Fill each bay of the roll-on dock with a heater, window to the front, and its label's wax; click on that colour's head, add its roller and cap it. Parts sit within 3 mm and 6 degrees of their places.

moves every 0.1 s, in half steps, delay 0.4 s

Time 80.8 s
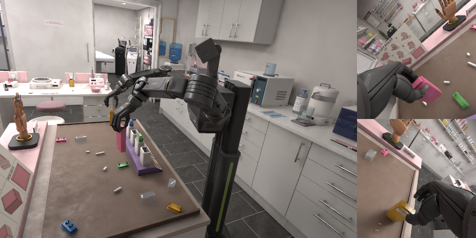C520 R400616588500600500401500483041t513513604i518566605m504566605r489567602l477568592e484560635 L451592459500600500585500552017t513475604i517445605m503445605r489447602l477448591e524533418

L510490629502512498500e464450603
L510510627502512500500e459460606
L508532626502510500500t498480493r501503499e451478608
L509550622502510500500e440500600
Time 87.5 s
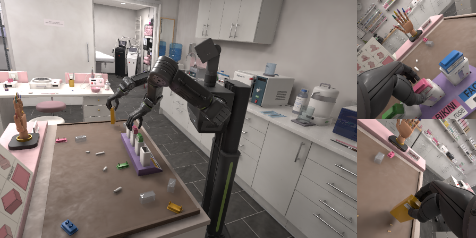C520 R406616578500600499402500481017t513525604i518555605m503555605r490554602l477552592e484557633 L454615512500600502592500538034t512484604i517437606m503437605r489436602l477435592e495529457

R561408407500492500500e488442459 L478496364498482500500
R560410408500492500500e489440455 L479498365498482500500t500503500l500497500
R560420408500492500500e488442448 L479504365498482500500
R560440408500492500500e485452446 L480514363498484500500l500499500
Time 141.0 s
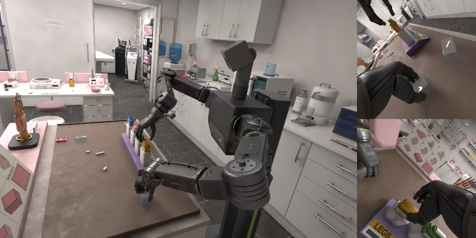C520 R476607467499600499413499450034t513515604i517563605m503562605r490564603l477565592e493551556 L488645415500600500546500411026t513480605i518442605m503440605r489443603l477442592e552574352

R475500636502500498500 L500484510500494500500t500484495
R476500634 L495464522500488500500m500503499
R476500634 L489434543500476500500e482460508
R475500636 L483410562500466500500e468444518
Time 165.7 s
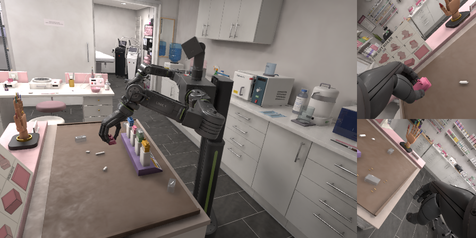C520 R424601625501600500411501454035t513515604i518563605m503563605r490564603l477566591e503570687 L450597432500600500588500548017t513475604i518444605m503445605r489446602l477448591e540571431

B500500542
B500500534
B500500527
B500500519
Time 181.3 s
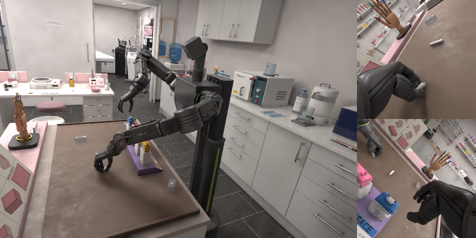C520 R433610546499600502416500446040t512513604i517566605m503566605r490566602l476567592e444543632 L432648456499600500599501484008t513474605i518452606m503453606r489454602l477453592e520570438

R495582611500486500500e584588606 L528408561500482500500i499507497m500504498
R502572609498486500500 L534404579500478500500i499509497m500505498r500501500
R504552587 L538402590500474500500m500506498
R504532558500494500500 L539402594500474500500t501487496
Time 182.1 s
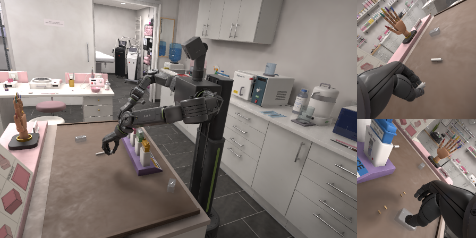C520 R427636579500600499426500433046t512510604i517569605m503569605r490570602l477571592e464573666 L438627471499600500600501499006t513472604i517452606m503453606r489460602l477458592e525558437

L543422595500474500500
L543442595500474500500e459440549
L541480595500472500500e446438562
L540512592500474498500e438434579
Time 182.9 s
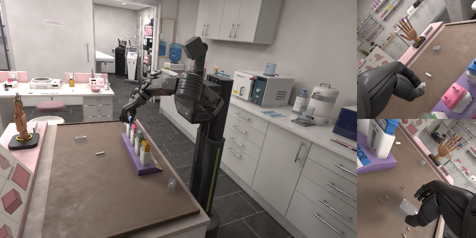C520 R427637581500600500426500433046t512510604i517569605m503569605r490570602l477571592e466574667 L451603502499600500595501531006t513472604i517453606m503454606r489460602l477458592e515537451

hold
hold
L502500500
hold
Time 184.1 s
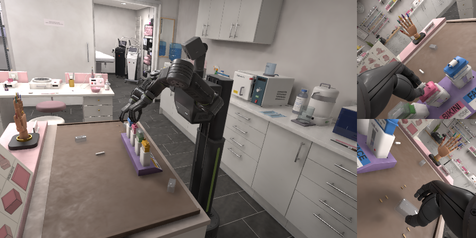C520 R427638581500600500426500433046t512510604i517569605m503569605r490570602l477571592e465574667 L454607512500600500592500539006t513472604i517453606m503454606r489460602l477458592e509532459

L502500498496500497500e496490509
L502502500489502494500t500486496e492474529
L502502500484504490500e489466545
L502502500480506490500
L500502500478506487500e484474548
L500504500476506487500e483470554
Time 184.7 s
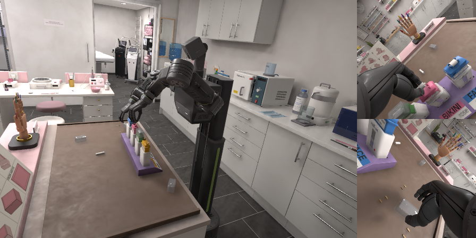C520 R427637581500600500426500433046t512510604i517569605m503569605r490570602l477571592e465574667 L454607512501600499592500539006t513472604i517453606m503454606r489460602l477458592e509532460

L502506498480506490500e485472552
L502508500
L502508498
L502506498
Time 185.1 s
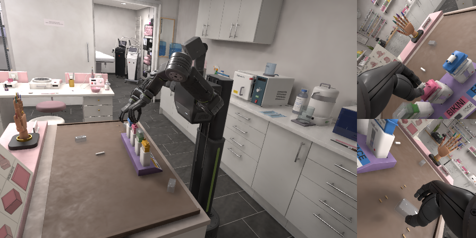C520 R427638581500600500426500433046t512510604i517569605m503569605r490570602l477571592e465574667 L454608511508599485593498536006t513472605i517453606m503454606r489460602l477458592e506526469

L502504500
L501502504
L501500506504500503500
L502500502511500506500
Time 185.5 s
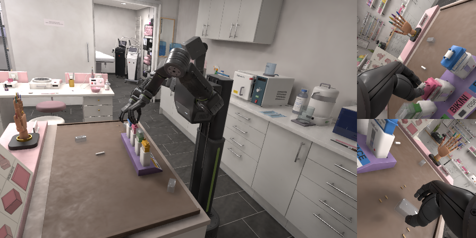C520 R427638581500600500426500433046t512510604i517569605m503569605r490570602l477571592e465574667 L454609511510597480594497534006t513472605i517453606m503454606r489460602l477458592e505523473

L502500498520500510500
L506502493528500512500e523528441
L506504493526500512500
L506506493
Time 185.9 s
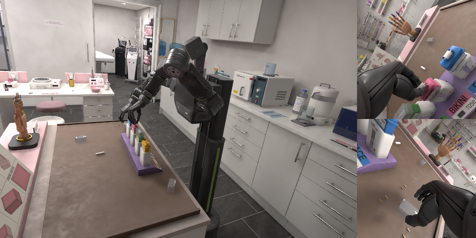C520 R427638581500600500426500433046t512510604i517569605m503569605r490570602l477571592e465574667 L454610512509598481594498534006t513472605i517453606m503454606r489460602l477458592e504524474

L505506495
L505506497
L504506499
L502506498
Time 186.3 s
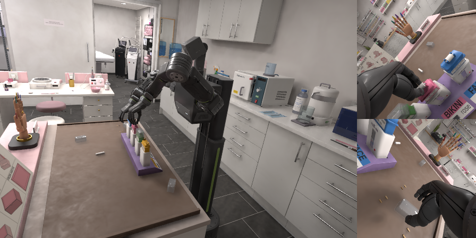C520 R427637581500600500426500433046t512510604i517569605m503569605r490570602l477571592e465574667 L454610512503600495594499534006t513472605i517453606m503454606r489460602l477458592e508528465

hold
L502502498
hold
hold
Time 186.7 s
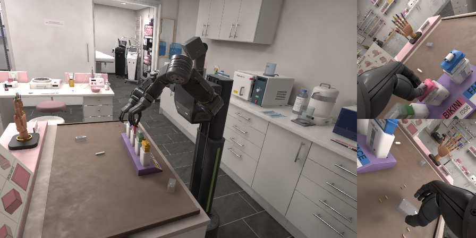C520 R427638581500600500426500433046t512510604i517569605m503569605r490570602l477571592e465574667 L454612511502600496594499534006t513472605i517453606m503454606r489460602l477458592e507529464

R502510498500498500500 L502500498t500493498i500504499m500503499
R502520498 L502498498t501500500i500501500m500501500
R502534498 Lt500501500i500499500m500499500r500499500l500499500
R502540498t500504500i500497500m500497500r500497500l500497500 L502498498t500502500i500498500m500498500r500498500l500498500
R504534499t500509500i500491500m500492500r500492500l500491500 Lt500502500m500497500r500497500l500497500
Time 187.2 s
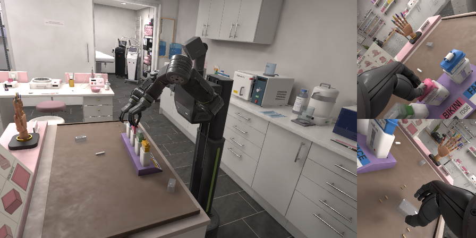C520 R427638581500600500426500432046t512510604i517569605m503569605r490570602l477571592e465574667 L454612511502600496594499534007t513472605i517452606m503453606r489460602l477458592e507529464

R504522499t500513500i500488500m500488500r500488500l500488500 L504494499t500502500i500497500m500497500r500496500l500496500
Rt500511500i500488500m500488500r500488500l500488500 L502478498t500507499i500491499m500491499r500489500l499489500
Rt501502500i500499500m500499500r500494500l500495500 L499460496502504500500t500505500m500491499r500485500l500487500
Rt501507498i500498499m500500499r500498499l500497500 L486444489502516500500t500502500m500493499r500488500
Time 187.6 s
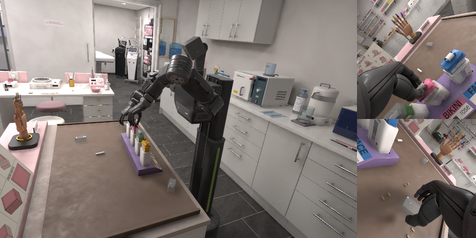C520 R427644581501600500427500432040t512513604i517566605m503566605r490567603l477568592e463574665 L454612511503600496594499534011t513475605i517450606m503451606r489458602l477456592e507529464

Rt501515495i500495498m500499498r500497499 L471440482502528500500t500498500i500499500m500499500l501494500
Rt501517495i500492498m500496498 L459456473502538502500t500502500i500497500m500497500r500494500l501493500
Ri500490498m500495499r500498499 L451480469502544502500l500495500e522522462
Rr500497499l500499500 L448512466502548502500e508536463
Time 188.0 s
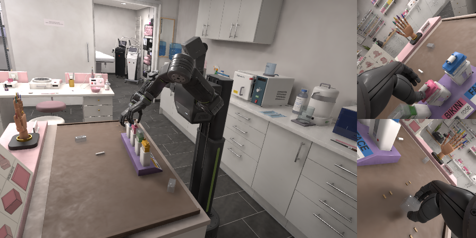C520 R427645581500600500427500432027t513520605i518559605m503559605r489558603l477558592e463575665 L454607511502600496595499532025t513480605i517442605m503443605r489445602l476444592e511527462

R500496498 L446536464502550500500l500499500e495548466
R502486498t500515496r501498500 L446556464502550500500e486558468
R501470494 L446566464502550502500e479562473
R501444478500502500500 L446570466502550502500
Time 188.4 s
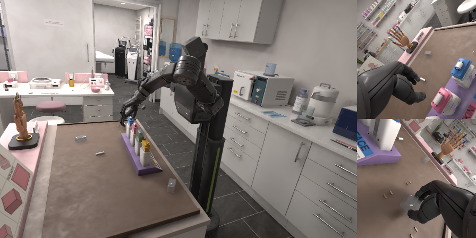C520 R427645581500600500427500432024t513522604i518559605m503559605r489558602l477557592e463575665 L446602506501600497600499508029t513481605i517440605m503440605r489439602l477438592e515530456

R499422457500504502500 L446570466502550502500
R500408433500506500500 L448572466502550500500
R500402414500508500500 L446572464504550501500
R506400403500510500500 L446572464502550500500
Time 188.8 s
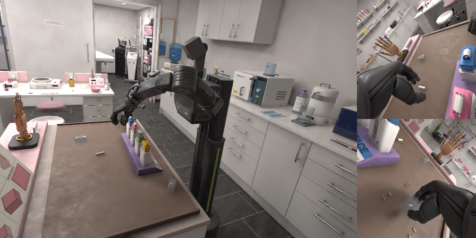C520 R427643581500600500427500432024t513522604i518559605m503559605r490558602l477556592e463575665 L437610502501600497599499483030t513482605i517439605m503440605r489439602l477437592e513537452

R512400402500512500500 L446572464502550500500
R520400406500512502500 L446572466502550500500
R525400411500512502500 L447568468502548500500
R532402415500510500500 L453560470502546502500
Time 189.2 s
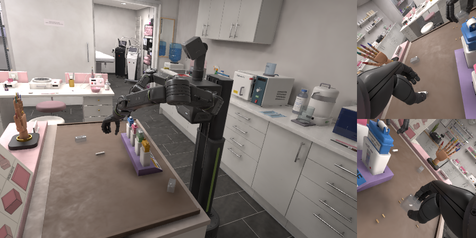C520 R426626567500600500424500435024t513522604i518559605m503559605r490558603l477556592e453568657 L426624495501600499588499452030t513482605i517439605m503440605r489439602l477437592e507553449

R537406420500510500500e469416404 L458548475502542502500
R545424424500510500500t499515496r500497499e483400405 L473532482502530502500
R552450429500510500500e496396403 L486516491
R557488434500512500500e501408398
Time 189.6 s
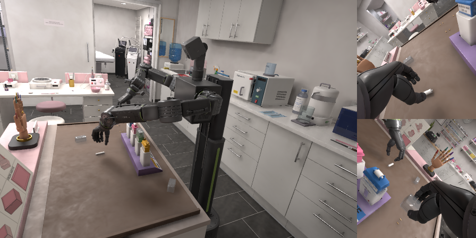C520 R429611554500600500420500440024t513522604i518559605m503559605r490558603l477556592e445561646 L418634490501600499573499432030t513482605i517439605m503440605r489439602l477437592e502568450

R559516441500510500500e505424397 L502500500
R549528453500508500500e504450411 L502500500500502500500
R537524469498506500500e501474437
R522512484
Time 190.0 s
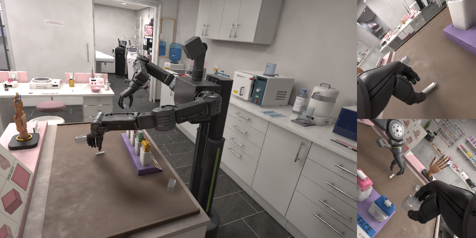C520 R437600540500600500416500446024t512521604i518558605m503558605r490558602l477556592e442542626 L413639487501600500561500421030t513482605i517439605m503440605r489439602l477437592e497579455

hold
R504500501500500500500
hold
R502500500
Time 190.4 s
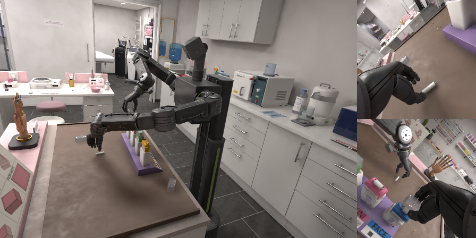C520 R444604533500600500414500450024t512521604i518558605m503558605r490558602l477556592e442535614 L413640487501600501561500421030t513482605i517439605m503440605r489439602l477437592e496579456

hold
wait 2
R504502503
R504504503500502500500
R502508502
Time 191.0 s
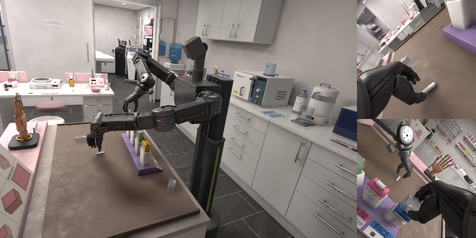C520 R444604533500600500414500450024t512521604i518558605m503558605r490558602l477556592e442535613 L413640487501600500561500421030t513482605i517439605m503440605r489439602l477437592e496579456

R502512500
R502514500
R502514500
R502512500
R504512501
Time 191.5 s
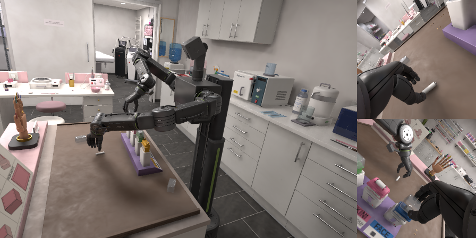C520 R444605533500600500413500451024t512521604i518558605m503558605r490558602l477556592e442535613 L413640487501600500561500421030t513482605i517439605m503440605r489439602l477437592e496579456

R504512501
R502514502
R502514502
R502514502
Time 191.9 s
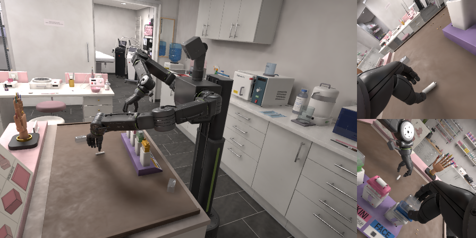C520 R444607533500600500413500451024t512521604i518558605m503558605r490558602l477556592e441536612 L413640487501600500561500421030t513482605i517439605m503440605r489439602l477437592e496579456

R502512500
R502512500
hold
hold
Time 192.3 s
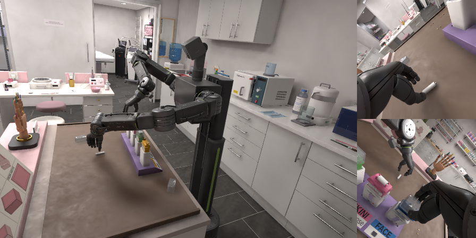C520 R444610533500600500413500451024t512521604i518558605m503558605r490558602l477556592e440538611 L413640487501600500561500421030t513482605i517439605m503440605r489439602l477437592e496579456

hold
hold
R502502500t500508498i500496499m500498499r500499500 L502508500
R502504500t501500500i500499500m500499500r500499500 L502520498498500502500
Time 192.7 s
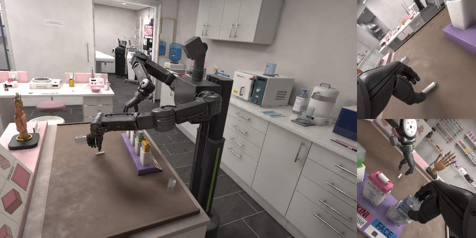C520 R444612533500600500413500451024t512521604i518558605m503558605r490558602l477556592e439539611 L413640487501600500561500421030t513482605i517439605m503440605r489439602l477437592e496579456

Rt500499500i500501500m500501500r500501500l500501500 L500536498
Rt500499500i500502500m500502500r500502500l500502500 L502544500t500496500i501503500m500503500r500503500l500503500
Rt500499500i500503500m500503500r500503500l500503500 L502540500t500494500i501506500m500505500r500505500l500505500
R502496500t500498500i500503500m500503500r500503500l500504500 L502526500i500506500m500505500r500505500l500505500
R502480500t500494500i500506500m500506500r500507500l500510500 L502514502t500495500i500506500m500505500r500505500l500505500
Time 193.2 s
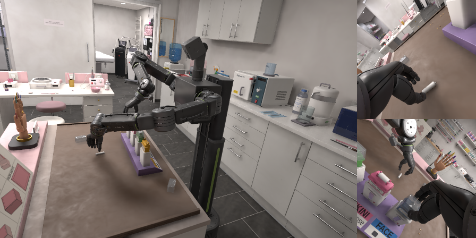C520 R444612533500600500413500451026t513520604i518559605m503559605r490558602l477556592e439539611 L413642487500600500561500421030t513482605i517439605m503440605r489439602l477437592e496581456

R502460500t500494500i500504500 Lt500496500i500506500m500505500r500505500l500505500
R496438499l500507500e518470520 Lt500495500i500506500m500505500r500505500l500505500
R486428497e521468525 Lt500495500i500507500m500506500r500505500l500505500
R461438492500498502500e515482526 L504500499t500495500i500508499m500506500r500505500l500505500e497498504
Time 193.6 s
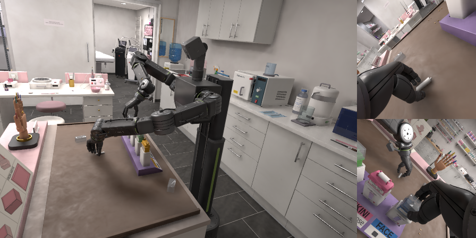C520 R444612533500600500413500451031t513518604i518562605m503562605r490561602l477560592e439539611 L413648487500600500561499420019t513477605i518445606m503444605r489444602l477442592e496584457

R433462486500496500500t500497500i500502500m500502500r500502500l500502500e502502519 Li500509499m500506500r500505500l500505500e497496504
R408498481500494500500t500492500i500508500m500507500r500508500l500507500e488522510 Lt500496499i500505499m500501499r500507500l500507500
R394530478500492500500t500487500i500513500m500513500r500513500l500511498e478538497 L504500499t501490497i499505498m500501499r500506500
R390556477t500485500i500515500m500515500r500515500l500512496e473550484 L511490496500496500500t501484495i499507497m500502498
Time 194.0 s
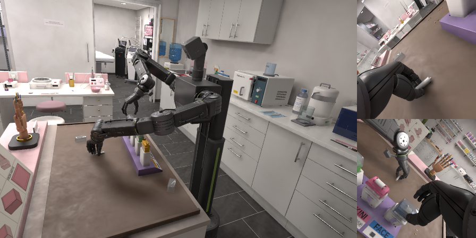C520 R443603533500600500413500451040t512513604i518566605m503566605r490566602l477568592e442534614 L413648487500600500561500421010t513472605i518449607m503450606r489450602l477448592e496584457

R390572477500492502500e472556480 L522476490500488500500t501484494i499508496m500504498
R390580477500494502500e471558471 L544450485500476500500t501484494i499511496m501506497r500502500l500502500
R392580477500492502500e472562468 L564430477500464500500
R392580479500494502500e475560462 L581418474500456500500
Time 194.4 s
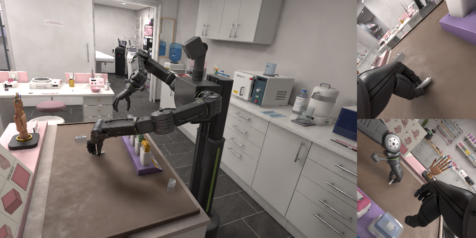C520 R428603530501600500415501447058t512504604i518575605m503575605r490576603l476578591e440539615 L413648487500600500561500421008t513472605i518451606m503451606r489457602l476455592e496583457

R392582479500494502500e477564454 L587414473502452500500
R390584479499494504500e480564449 L589414474502450500500
R388582478499494504500 L587414473502450500500
R390578477498494502500 L587414473500450498500
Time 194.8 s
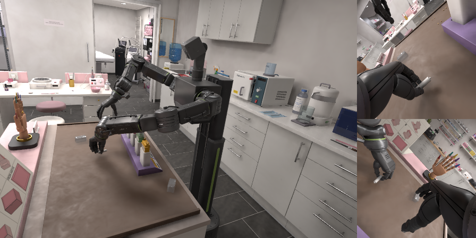C520 R411614526501600500417501445074t512496604i518583605m503583605r490584603l477580590e436546612 L418642485500600499569499428006t513470605i517451606m504451606r489459602l476457592e502576450

R398568479498494502500 L587414473500450498500e596448471
R422550483 L588414472500450498500e600462474
R449532489499496504500 L586412471500450498500
R475516495 L586412469500450498500
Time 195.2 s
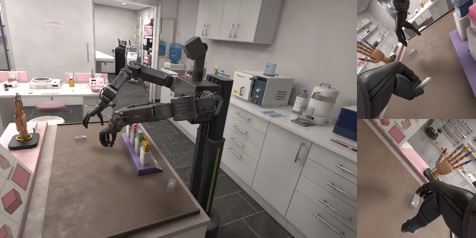C520 R393627522501600501419501441075t512495604i518583605m503583605r490584603l477580590e433556604 L432628480499600499587501450006t512470605i517451606m504451605r489459602l476457592e517559441

L586416471500450498500
L586432471498448500500
L586452471498448498500
L586480471498450498500
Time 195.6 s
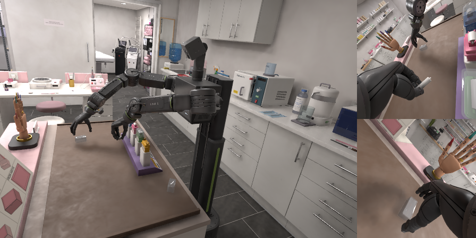C520 R378637519501600500421501439075t512495604i518583605m503583605r490584603l477580590e432567595 L446614475499600500597500477006t512470605i517451606m504451605r489459602l476458592e534551436

L584502471500450498500e568540490
L579524474500452498500
L570536476498458500500
L552532484498470500500t502485495m500506498
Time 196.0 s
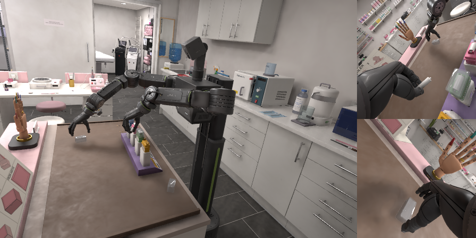C520 R377637519500600500421500439075t512495604i518583605m503583605r490584603l477580590e432568594 L461602470499600500600501506006t512470605i517451606m504451605r489459602l476458592e550549434

L531520490498482498500
hold
hold
hold
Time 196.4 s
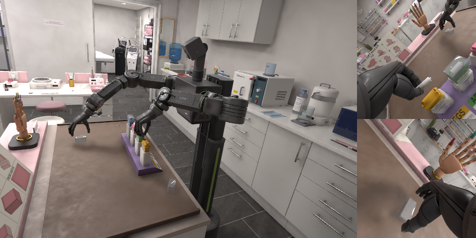C520 R377638519500600500421500439075t512495604i518583605m503583605r490584603l477580590e432568594 L474604465500600500595500532006t512470605i517451606m504451605r489459602l476458592e561556433

hold
L504498503
hold
hold
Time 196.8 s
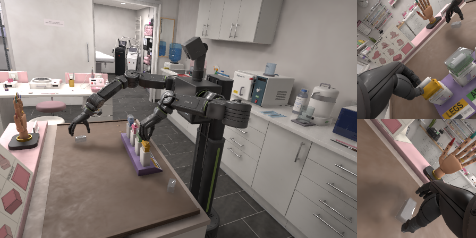C520 R377638519500600500421500439075t512495604i518583605m503583605r490584603l477580590e432568594 L477607464500600500592500540006t513471605i517451606m503451606r489459602l476458592e563559433

R501498504
hold
hold
hold
hold
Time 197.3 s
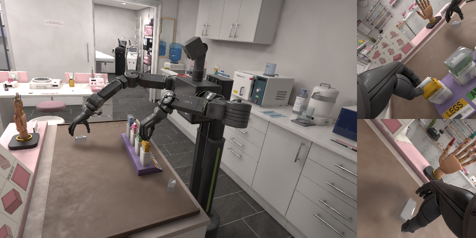C520 R377638519500600500421500439075t512495604i518583605m503583605r490584603l477580590e432568594 L477607464501600500592499540006t513471605i517451606m503451606r489459602l476458592e563559433

L502500502492500498500
L502502502485500495500
L501504504479500492500
L501504504479500492500
L501506504485500493500
L502508502
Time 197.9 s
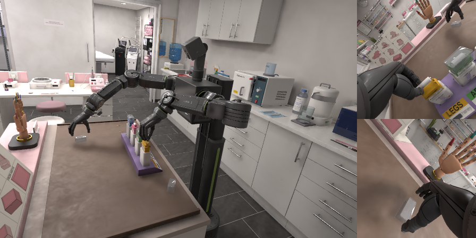C520 R377637519500600500421500439075t512495604i518583605m503583605r490584603l477580590e432568594 L478607464501600498592500540006t513471605i517451606m503451606r489459602l476458592e562558433

L502508502
hold
L499500506
L498500510
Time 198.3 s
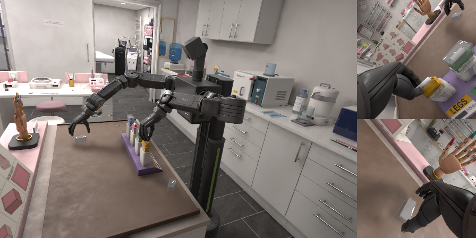C520 R377638519500600500421500439075t512495604i518583605m503583605r490584603l477580590e432568594 L478608464506599487592500540006t513471605i517451606m503451606r489459602l476458592e557555433

L498500510504500503500
L501502504509500506500
L502502500513500507500i500510497
L504504499513500507500
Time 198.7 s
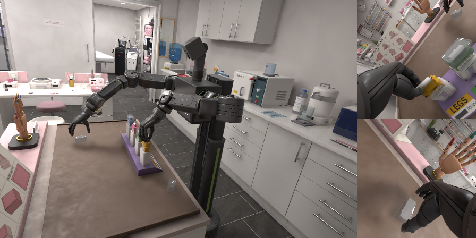C520 R377637519500600500421500439075t512495604i518583605m503583605r490584603l477580590e432568595 L478609464506599487592499540006t513471605i517451606m503451606r489459602l476458592e556555433

L504506499509500504500
L504506499
R502498502 L502506498
L502506498
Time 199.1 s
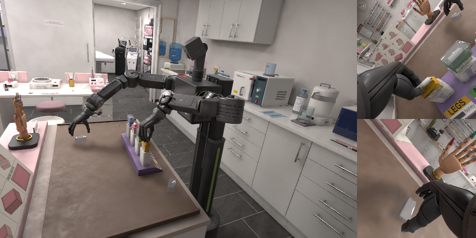C520 R377638519500600500421500439075t512495604i518583605m503583605r490584603l477580590e432568594 L477610465504599491592500540006t513471605i517451606m503451606r489459602l476458592e558556433

L502506500
hold
L502502502
hold
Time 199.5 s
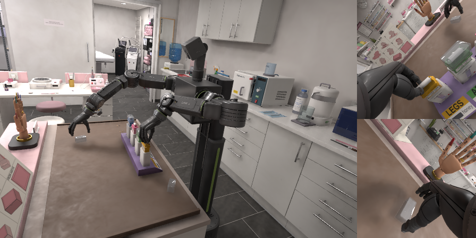C520 R377637519500600500421500439075t512495604i518583605m503583605r490584603l477580590e432568594 L477611464502600495592500540006t513471605i518451606m503451606r489459602l476458592e560559432

hold
R502510502 L502498502t502488496i500507497m500504498
R500522502 L502496502t501496499i500502499m500501499
R500536500498500500500 Lt500501500i500499500m500499500r500499500l500499500
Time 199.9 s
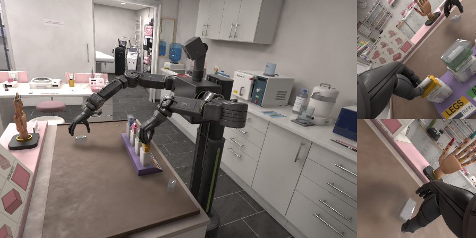C520 R377637519500600500421500439075t512495604i518583605m503583605r490584603l477580590e432568595 L478612464502600495592500540006t513471605i518451606m503451606r489459602l476458592e560559432

R500542500t500504500i500497500m500497500r500498500l500497501 Lt500501500i499499500m500499500r500498500l500498500
R502536502t500510500i500491500m500491500r500493500l500491502 Lt500502500i500498500m500498500r500497500l500497500
R502524502500500500500t500513500i500488500m500488500r500489500l500494502 L502494502t500502500i500498500m500497500r500497500l500497500
Rt500512500i500488500m500488500r500489500l499496500 L504474501500502500500t500505500i500494500m500495500r500493500l500494500
